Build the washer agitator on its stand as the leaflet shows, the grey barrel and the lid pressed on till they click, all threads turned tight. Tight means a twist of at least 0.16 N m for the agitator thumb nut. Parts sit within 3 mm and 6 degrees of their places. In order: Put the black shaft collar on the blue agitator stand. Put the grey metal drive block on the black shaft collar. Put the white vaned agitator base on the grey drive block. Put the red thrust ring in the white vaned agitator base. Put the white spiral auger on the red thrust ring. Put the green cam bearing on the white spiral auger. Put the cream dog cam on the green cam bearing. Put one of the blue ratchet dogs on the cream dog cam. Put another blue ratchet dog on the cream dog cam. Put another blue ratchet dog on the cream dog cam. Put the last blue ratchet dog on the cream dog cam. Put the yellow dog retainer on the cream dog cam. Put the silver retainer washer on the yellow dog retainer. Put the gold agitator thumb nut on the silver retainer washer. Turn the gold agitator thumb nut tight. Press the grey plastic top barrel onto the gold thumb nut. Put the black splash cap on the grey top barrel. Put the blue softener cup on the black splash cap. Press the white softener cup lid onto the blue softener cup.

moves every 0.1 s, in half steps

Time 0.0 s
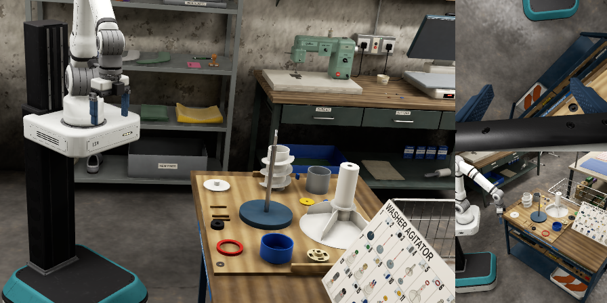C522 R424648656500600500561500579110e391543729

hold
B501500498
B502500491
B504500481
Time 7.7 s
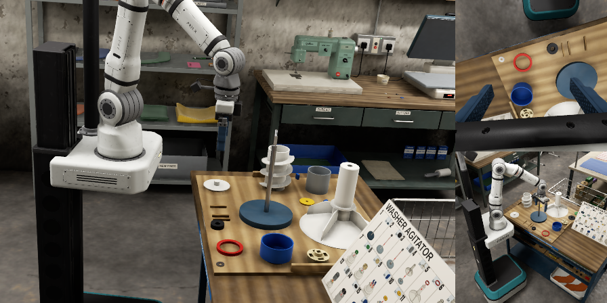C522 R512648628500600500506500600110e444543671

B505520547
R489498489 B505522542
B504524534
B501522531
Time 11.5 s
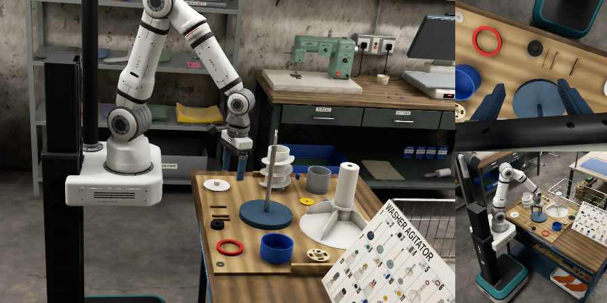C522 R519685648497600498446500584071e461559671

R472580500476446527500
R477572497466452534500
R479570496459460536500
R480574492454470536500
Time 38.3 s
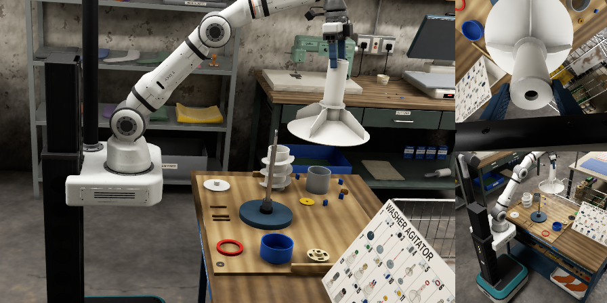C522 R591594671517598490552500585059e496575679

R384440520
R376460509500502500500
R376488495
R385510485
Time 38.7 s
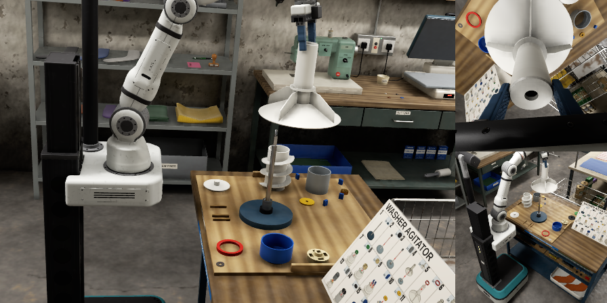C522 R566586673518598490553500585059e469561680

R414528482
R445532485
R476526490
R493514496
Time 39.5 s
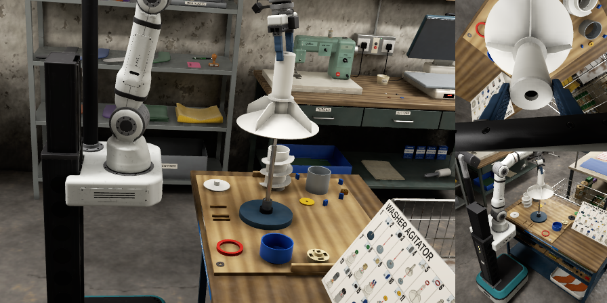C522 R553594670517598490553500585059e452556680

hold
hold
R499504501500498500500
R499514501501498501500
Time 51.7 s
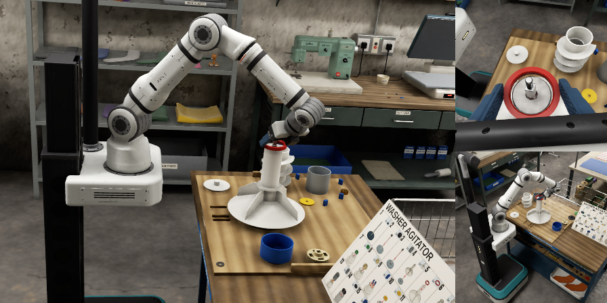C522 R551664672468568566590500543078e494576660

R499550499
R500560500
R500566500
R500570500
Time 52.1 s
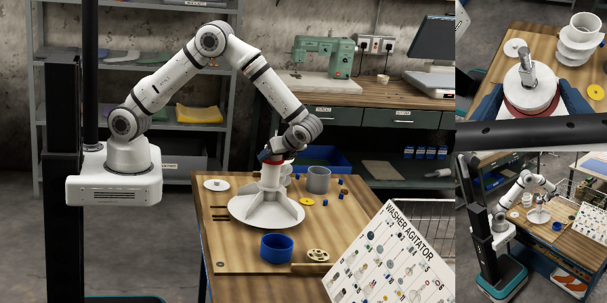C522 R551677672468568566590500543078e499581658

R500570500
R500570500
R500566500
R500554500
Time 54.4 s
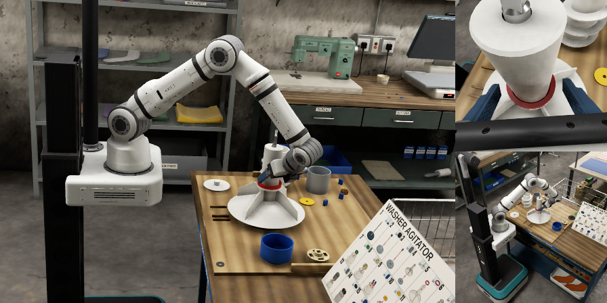C522 R554691666469570565591500542089e507590654

R552428436489508494500
R572424447482510493500
R590432474479512493500
R593452517477514492500
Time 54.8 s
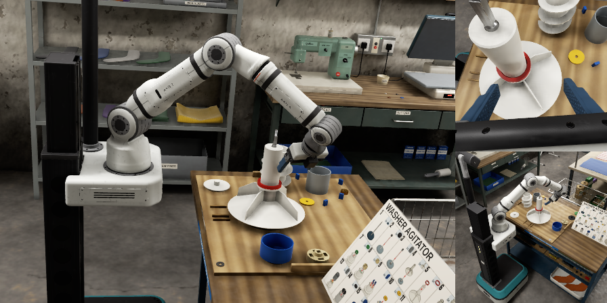C522 R571676658478579557594501535092e505588654

R588476559475516492500
R571494593473518490500
R550506611470518490500
R529514616469518492500
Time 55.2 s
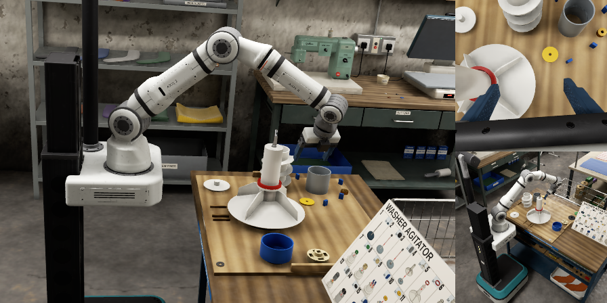C522 R584676677489590542597501523092e507586666

R512516619469520492500
R496516620470518493500
R482514620470518496500
R468514618472518497500
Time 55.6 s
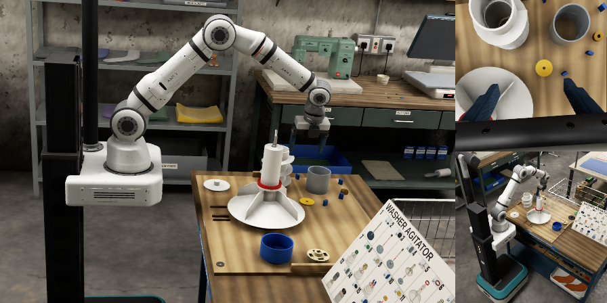C522 R582679702497598522600501510092e502580683

R458512613472516497500
R447510608475514497500
R437510604479514499500
R435512585483510500500
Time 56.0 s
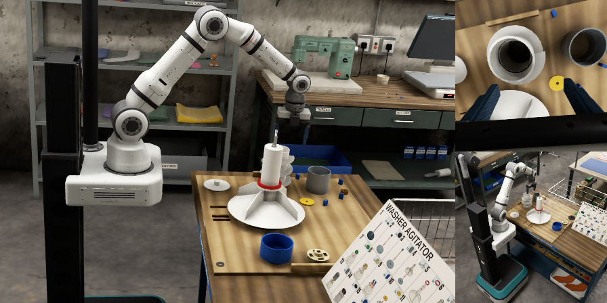C522 R571682724500600504600500500092e495576697

R451514558489506500500
R469514531494504500500
R485514513
R496508504
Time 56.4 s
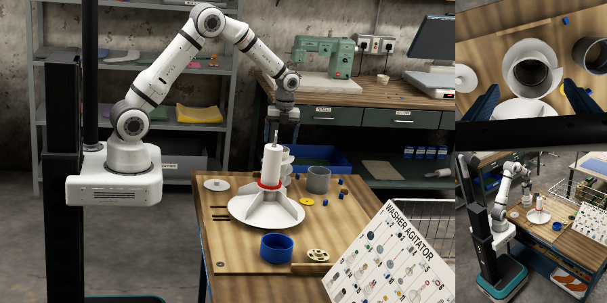C522 R565684730500600500600500497092e492575702

hold
R500500500
hold
hold
R500508500
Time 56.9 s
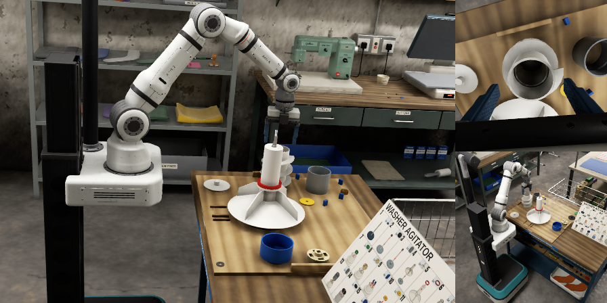C522 R565685730500600500600500497092e492575702

R500518500
R499534499
R499544499
R500540500
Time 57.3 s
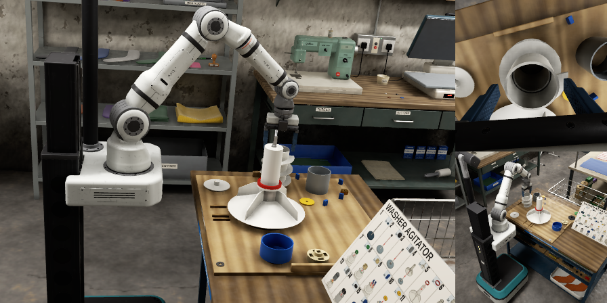C522 R565692730500600500600500497092e494577703

R500530500
R500518500500502500500
R500510500500502500476
R500502500500500500500
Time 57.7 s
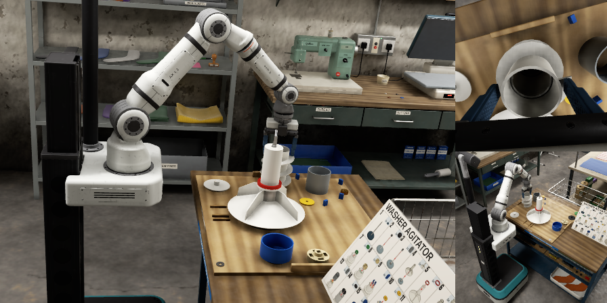C522 R565696730500600500600500497092e497579704

hold
hold
R500500500
hold
hold
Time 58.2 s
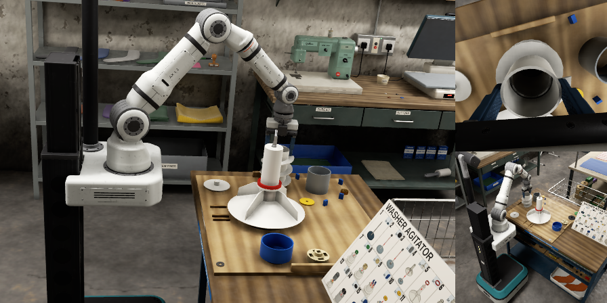C522 R565695730500600500600500497077e497579704

R500492500
R500478497500498500500
R499440493500490500500
R496404484500478500500
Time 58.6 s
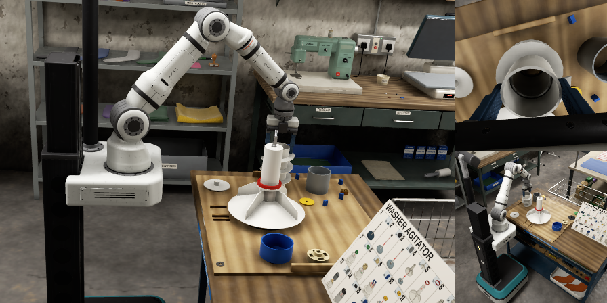C522 R565690729499600500600501500077e494577703

R493380473500466500500
R493376462500458500500
R491378455500452500500
R490378451500446500500
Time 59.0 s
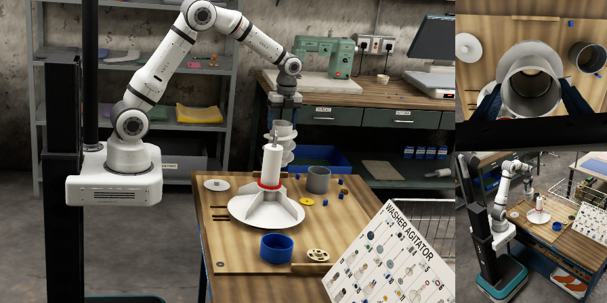C522 R563665722500600500596500528077e483568696

R488380446500442500500
R487384442500438500500
R487388436500438500500
R486388432499436499500
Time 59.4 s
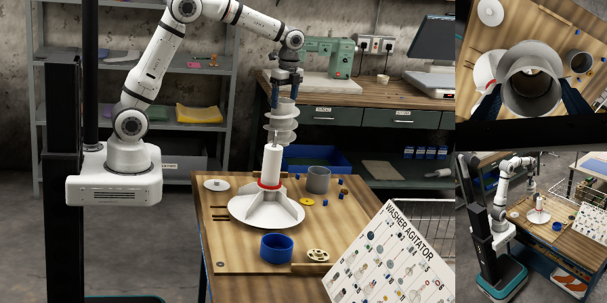C522 R561641710499600500575500566077e473562690

R485392427499438499500
R484398422500438500500
R483406415500442500500
R481414405500444500500
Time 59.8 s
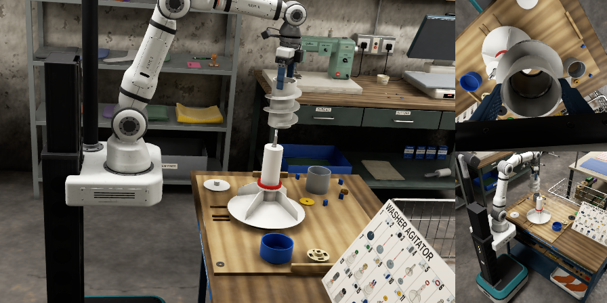C522 R558620694499600501539500592077e465560684

R477432395500450500500
R477458393500458500500
R483492412499470499500
R490518442497480500500
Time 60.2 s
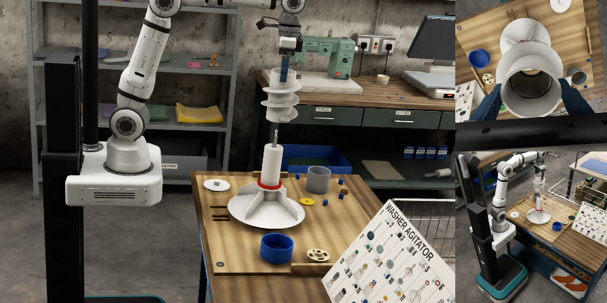C522 R553611674500600501510499600077e461558679

R496524473497488500500
R499518490
R500510497500498500500
R499506499
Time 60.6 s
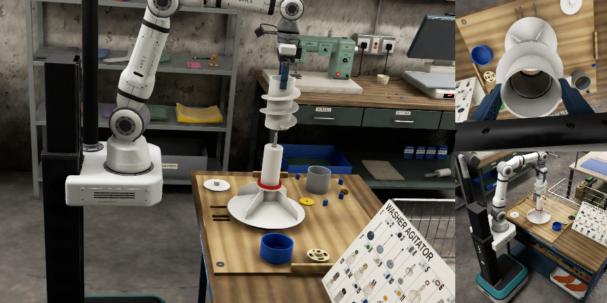C522 R552615670499600500504500600077e460558679

hold
hold
R499498501
hold
R500500500
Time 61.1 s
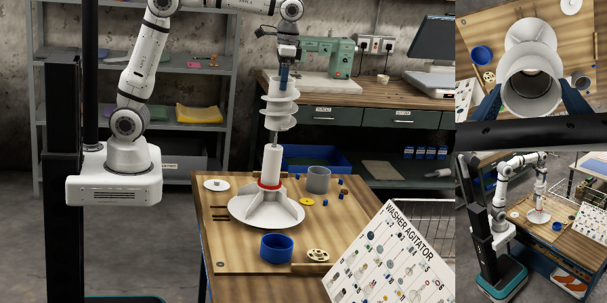C522 R552615670499600500504500600077e460558679

R500504500
R500510500
R500520500
R500528500
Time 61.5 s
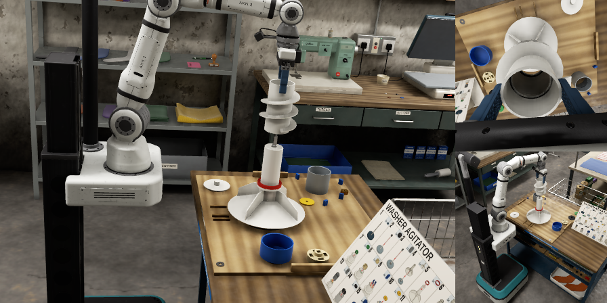C522 R553619670499600500504500600077e460558679

R497536500
R499538501
R499538501
R500538500
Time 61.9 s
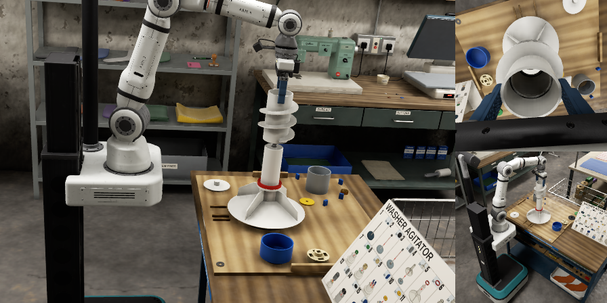C522 R552627670499600500504500600077e461558679

R499538499
R499538499
R500542500
R500548500
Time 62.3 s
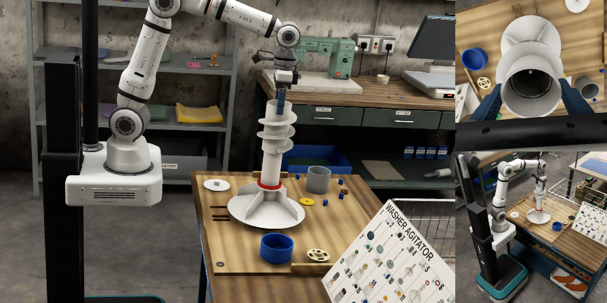C522 R552636670499600500504500600077e462558678

R500554500
R500558500
R500560500
R500560500
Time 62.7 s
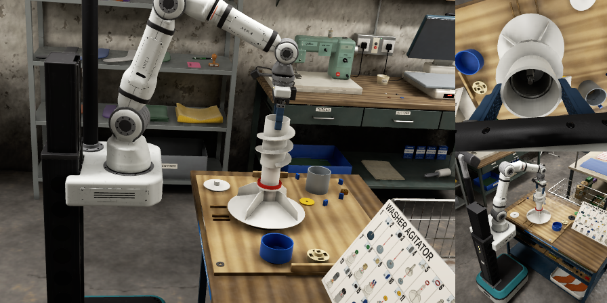C522 R552648670499600500504500600077e465559678

R499560501
R497558500
R500548500
R500536500
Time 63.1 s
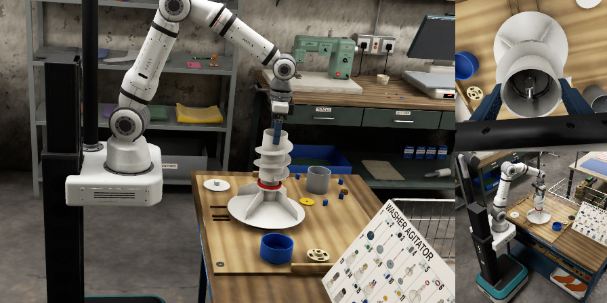C522 R552660670499600500504500600077e469561678

R500524500
R500514500
R499506499
R497504500
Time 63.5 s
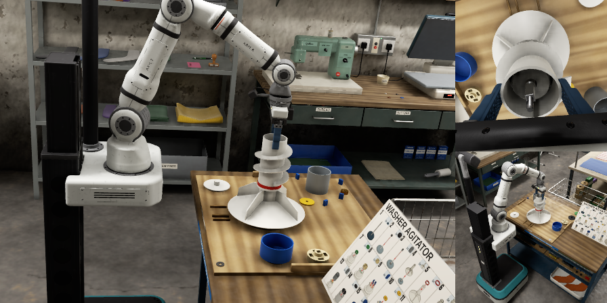C522 R552663670499600500504500600077e470561678

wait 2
R500500500
hold
R500502500500500500510
hold
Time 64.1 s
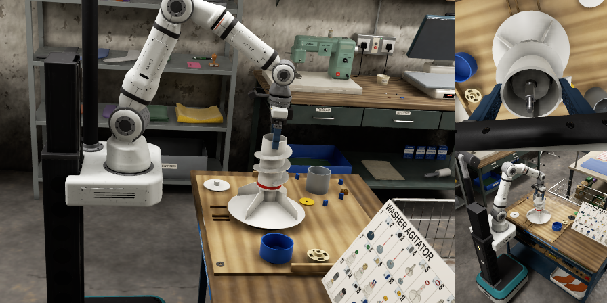C522 R552663670499600500504500600083e471561678

hold
hold
R500496500
R500490500
R500478500
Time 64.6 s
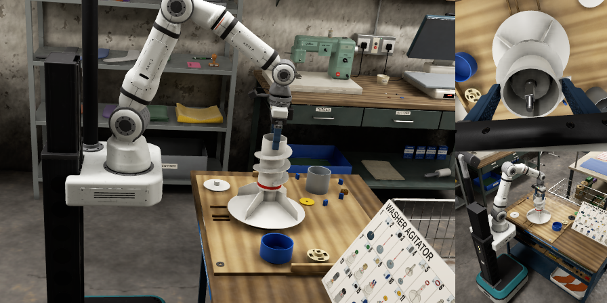C522 R552662670499600500504500600087e470561678

R500458500
R507442496500500497481
R528446480500502494500
R555466462501504493500
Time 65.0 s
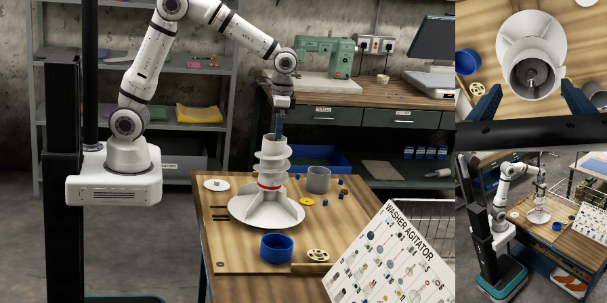C522 R554652669501600500504500600080e468560678

R583502444499508490500
R601534432499510487500
R607554429497510483500
R606564427497512480500
